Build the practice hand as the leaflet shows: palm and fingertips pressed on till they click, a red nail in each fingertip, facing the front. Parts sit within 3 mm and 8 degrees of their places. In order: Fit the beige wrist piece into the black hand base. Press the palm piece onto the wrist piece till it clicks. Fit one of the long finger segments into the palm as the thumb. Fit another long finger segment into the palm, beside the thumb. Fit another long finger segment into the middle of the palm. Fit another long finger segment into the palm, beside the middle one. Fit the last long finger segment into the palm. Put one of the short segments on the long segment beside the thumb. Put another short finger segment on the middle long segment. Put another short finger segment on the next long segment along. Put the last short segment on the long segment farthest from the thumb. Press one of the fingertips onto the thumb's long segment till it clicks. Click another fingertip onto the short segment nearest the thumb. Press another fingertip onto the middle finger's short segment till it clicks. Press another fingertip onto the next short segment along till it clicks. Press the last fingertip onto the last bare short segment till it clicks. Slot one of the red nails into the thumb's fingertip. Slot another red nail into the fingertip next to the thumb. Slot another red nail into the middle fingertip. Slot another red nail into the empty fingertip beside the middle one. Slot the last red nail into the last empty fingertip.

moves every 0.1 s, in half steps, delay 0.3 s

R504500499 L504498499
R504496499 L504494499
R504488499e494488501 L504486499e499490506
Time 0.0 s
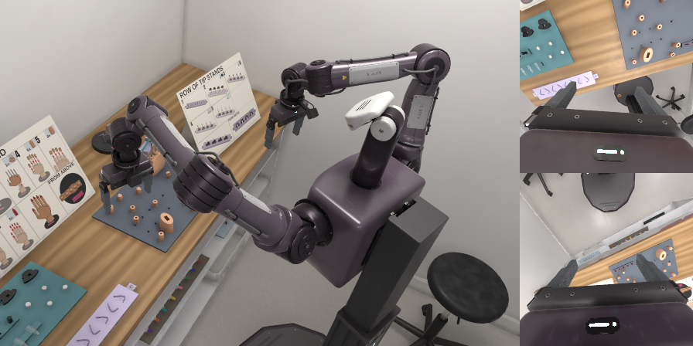C541 R554717535500600500426500433110e637637531 L451736475500600500574500568110e500658418

R502476500e494476501 L504476499e497478505
R504466499e494466501 L504466499e497468505
R504458501e496462501 L504458499e499460506
R504450501e497458496 L502450502e501456508
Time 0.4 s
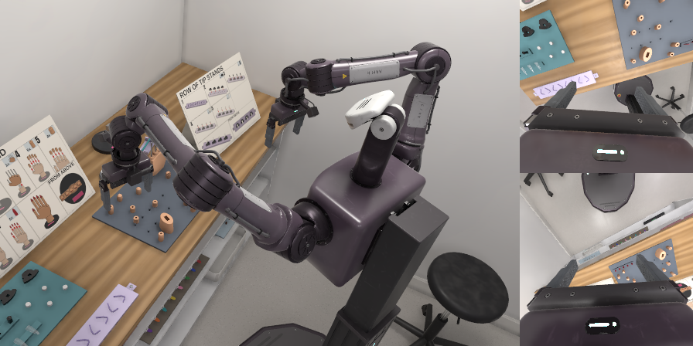C541 R554715535500600500426500433110e637636531 L451734475500600500574500568110e500657418

R504450499e497458494 L502448502e501456508
R504456499e496460499 L504454499e499458506
R504460499e494460501 L504458499e499460504
R502460500e494460501 L504458499e497460505
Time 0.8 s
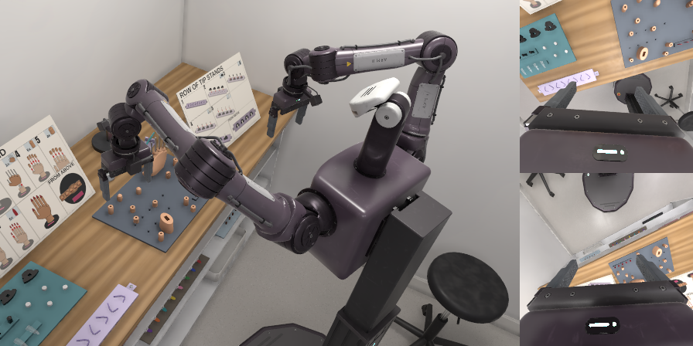C541 R554705535500600500426500433110e637628530 L451724476500600500574500567110e501649418

R504460499e494460501 L504458499e497460507
R504458499e496460501 L504458499e499460506
R504460499e494460501 L504460499e497460507
R504460499e494460501 L504458499e497460505
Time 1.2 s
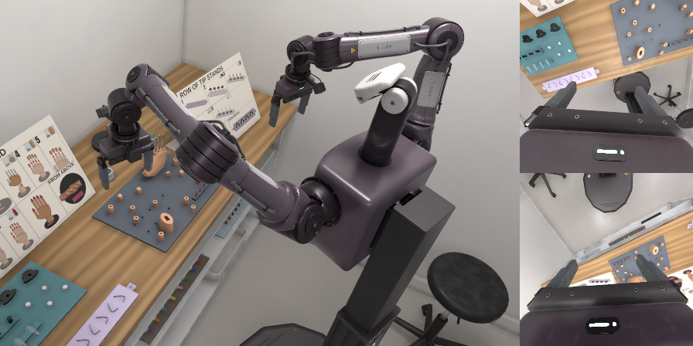C541 R554696535500600500426500433110e637619530 L451714476500600500574500567110e501639418

R504460499e494460501 L504458499e497460507
R504458499e496460501 L502458500e497460507
R504460499e494460501 L502460500e497460507
R504458501e494460501 L504458499e499460504
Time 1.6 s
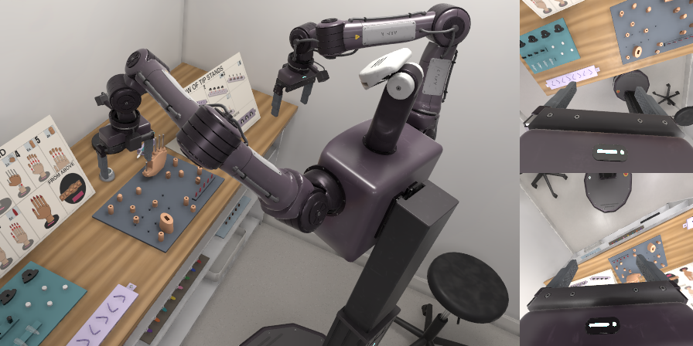C541 R554687535500600500426500433110e637609530 L451705475500600500574500567110e501630418

R504458501e494460499 L506458499e499460504
R504462499e494460501 L504460499e497462505
R504462499e494460501 L504460499e497462507
R504462499e494460501 L504460501e497462507
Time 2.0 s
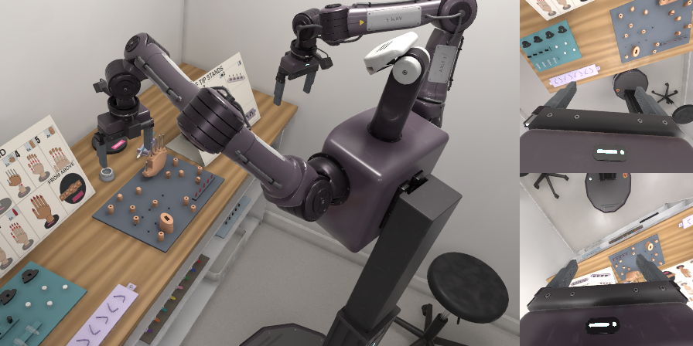C541 R554678535500600500426500433110e637600530 L451696475500600500574500567110e501621418

R504466499e493462503 L504464501e495464505
R504476499e493468507 L504476499e494470503
R504488499e493484505 L504488499
Re494496501
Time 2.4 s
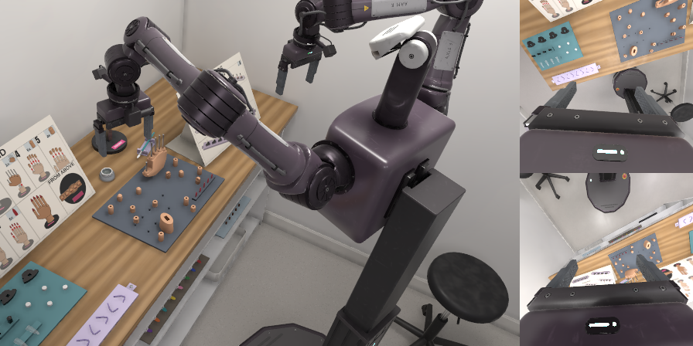C541 R554670535500600500426500433110e637591530 L451689476500600500574500567110e501612418

hold
hold
hold
B500499502
B501498507
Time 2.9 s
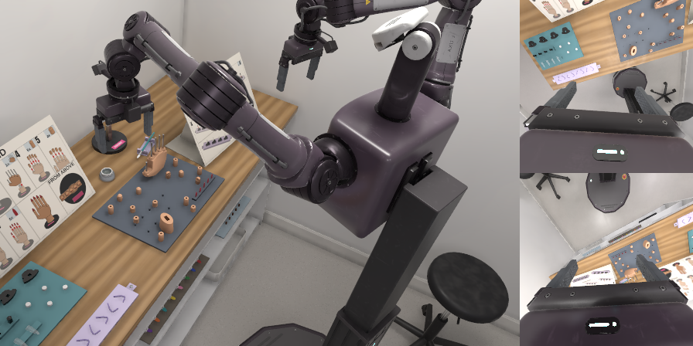C541 R554667535500600500426500433110e637587531 L451686476500600500574500567110e500608418

R504498501 B502495513
B503493519
B504490526
B505488532
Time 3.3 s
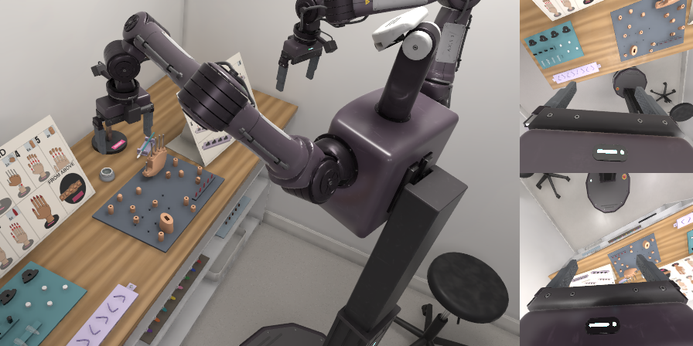C541 R553667535500600500427500432110e637587532 L451686474500600500573500568110e501608417

B505486538
B506485544
B508483549
B509480554
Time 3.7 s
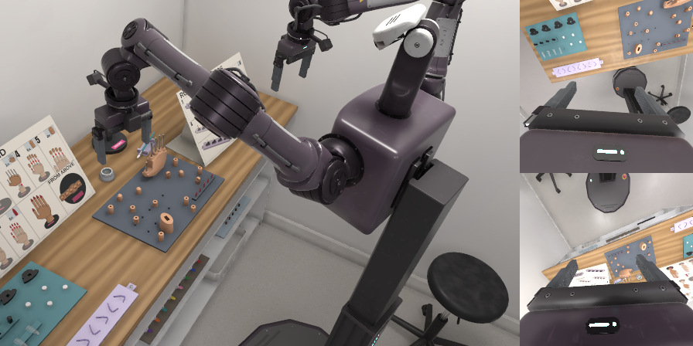C541 R549667535500600500432500427110e633587538 L452686466500600500568500574110e506608413

B509478559
B510478563
B511476567
B511475571
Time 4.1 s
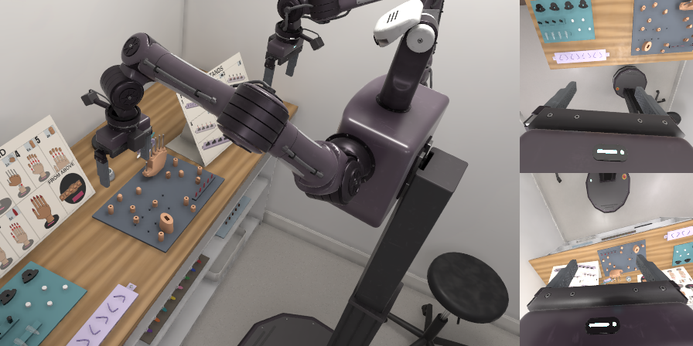C541 R540667532500600500446500416110e623587549 L457686448500600500554500584110e517608406

B512474574
B512473577
B513472579
B513471580
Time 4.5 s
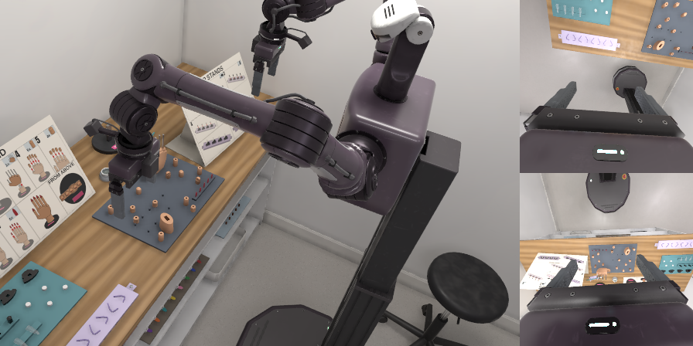C541 R530667528500600500465500406110e609587561 L467686428500600500535500594110e534608400

B513471581
B513471582
B514471582
B514471582
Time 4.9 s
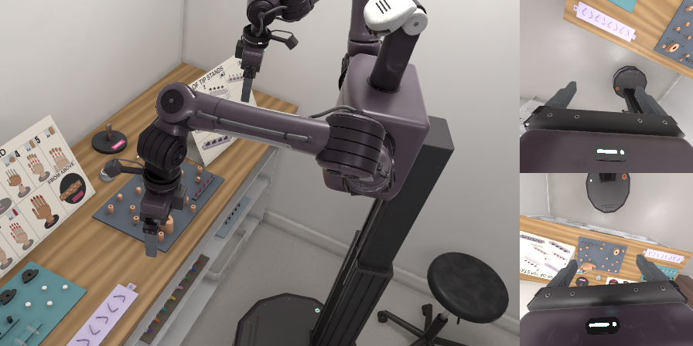C541 R522667521500600500486500401110e588587571 L481686409500600500514500599110e555608397

B513471581
B513472579
B512473577
B512473575
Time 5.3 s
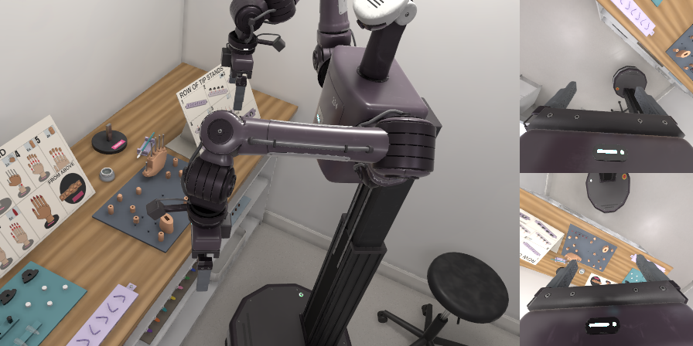C541 R513667511500600500512500401110e565587576 L502686393500600500488500599110e577608399

B512474572
B511476569
B510477565
B509478560
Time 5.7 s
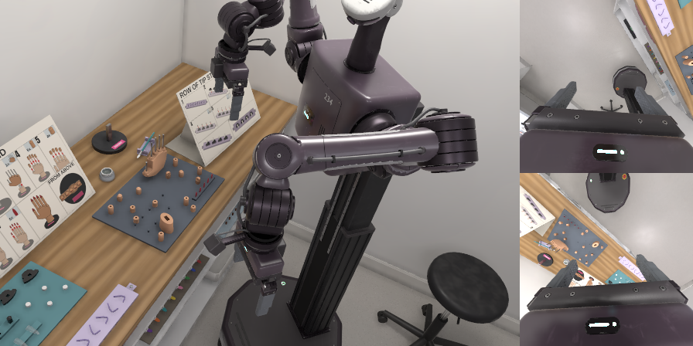C541 R508667500500600500536500407110e542587575 L526686382500600500464500593110e597608407

B509480555
B508482551
B507484546
B506486540
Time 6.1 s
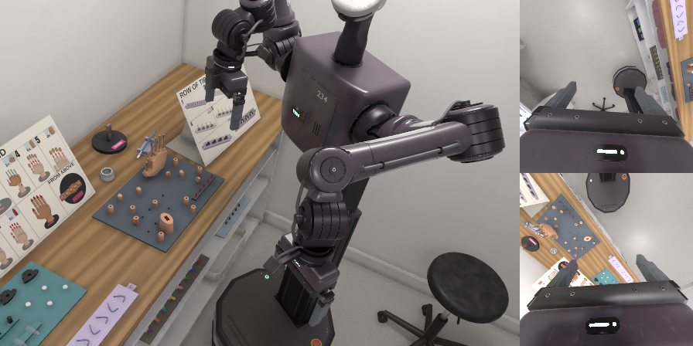C541 R505667489500600500554500416110e524587570 L547686378500600500446500584110e612608416

B505488534
B504489528
B503492521
B502495515
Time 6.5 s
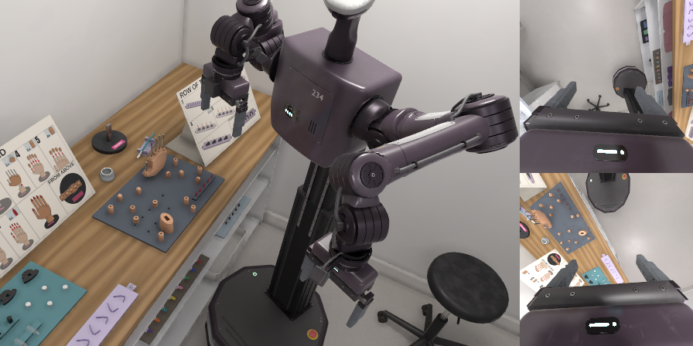C541 R505667481500600500566500425110e512587564 L564686377500600500433500575110e621608425

B501497509
hold
hold
hold
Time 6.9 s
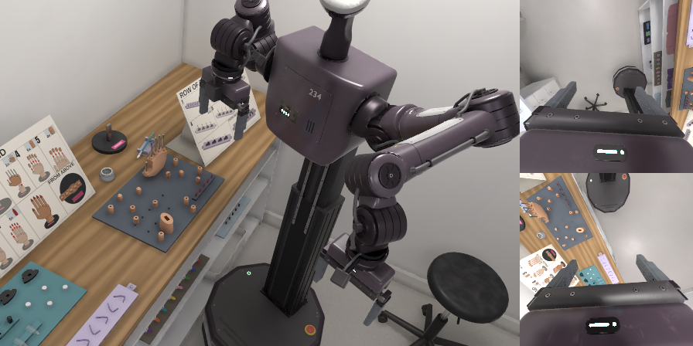C541 R505667478500600500571500429110e506587561 L570686378500600500429500571110e625608430

hold
R498514509500500500460
R499532514500502500460e472510493
R497556519500510500460e440524485
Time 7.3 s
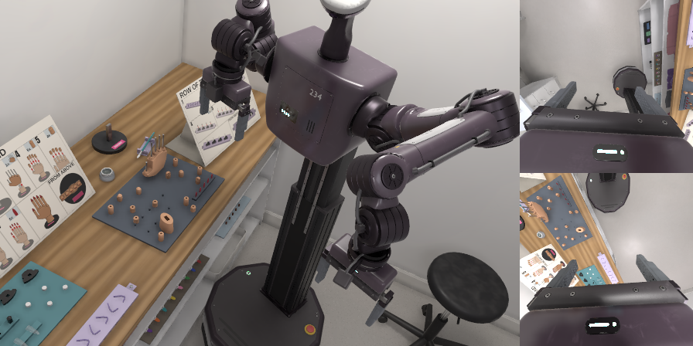C541 R506667478500600500571500430110e506587561 L571686378500600500429500570110e626608430

R496580521498518500500e414538475
R495602525498530500460e411546472
R493614528500540500465
R493616528500544500500
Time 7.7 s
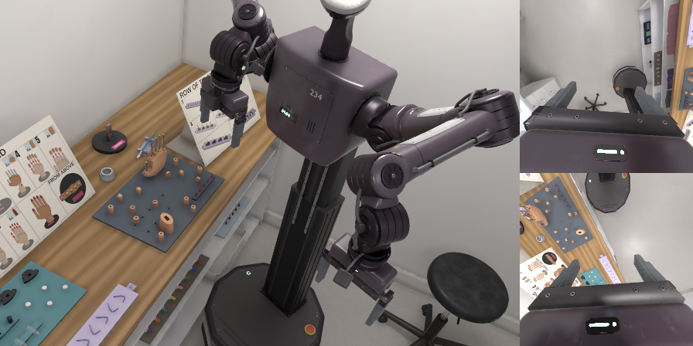C541 R505677480500600500567500426095e499590560 L571686378500600500429500570110e626608430

R495616527500546500500
R495616529500546500500
R493616530498546500500e459550457
R489616529498546500500e448570459
